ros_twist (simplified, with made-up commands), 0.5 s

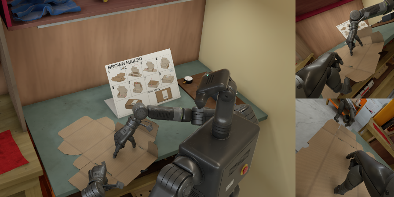R 477 -5 863, 1 -1 -100, 18 98 -1, 72, tips 15 -12 122, 15 107 123, 6 43 74, -9 40 66, -21 39 59. L 395 191 894, 19 -43 -88, -72 55 -42, 30, tips 16 -16 107, 16 -78 108, 6 -44 74, -10 -40 67, -22 -39 60. Base. Camera -401 859 2097, 52 -61 -59, -75 -67 3

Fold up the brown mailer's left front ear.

right_twist: {linear: {x: 0.000, y: -0.001, z: 0.000}, angular: {x: 0.00, y: 0.00, z: 0.00}}
right_gripper: {position: 0.057}
right_thumb: {thumb_x: 0.000, thumb_y: 0.000, thumb_z: 0.000}
right_index: {index_x: 0.000, index_y: 0.000, index_z: 0.000}
right_middle: {middle_x: 0.000, middle_y: 0.000, middle_z: 0.000}
right_ring: {ring_x: 0.000, ring_y: 0.000, ring_z: 0.000}
right_little: {little_x: 0.000, little_y: 0.000, little_z: 0.000}
left_twist: {linear: {x: 0.004, y: -0.075, z: 0.043}, angular: {x: 0.07, y: 0.03, z: 0.14}}
left_gripper: {position: 0.028}
left_thumb: {thumb_x: 0.000, thumb_y: 0.000, thumb_z: 0.000}
left_index: {index_x: 0.000, index_y: 0.000, index_z: 0.000}
left_middle: {middle_x: 0.000, middle_y: 0.000, middle_z: 0.000}
left_ring: {ring_x: 0.000, ring_y: 0.000, ring_z: 0.000}
left_little: {little_x: 0.000, little_y: 0.000, little_z: 0.000}
cmd_vel: {linear: {x: 0.000, y: 0.000}, angular: {z: 0.000}}
